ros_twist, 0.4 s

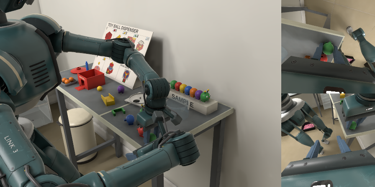R 395 -151 81, -49 69 -54, 81 58 1, 56. L 438 -1 22, -11 16 -98, -81 -58 0, 33. Base. Camera 406 -790 574, 0 90 -43, 100 -3 -5

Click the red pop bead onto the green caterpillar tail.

right_twist: {linear: {x: 0.000, y: 0.000, z: 0.000}, angular: {x: 0.00, y: 0.00, z: 0.00}}
right_gripper: {position: 0.056}
left_twist: {linear: {x: 0.000, y: -0.002, z: 0.005}, angular: {x: 0.00, y: 0.00, z: 0.01}}
left_gripper: {position: 0.047}
cmd_vel: {linear: {x: 0.000, y: 0.000}, angular: {z: 0.000}}
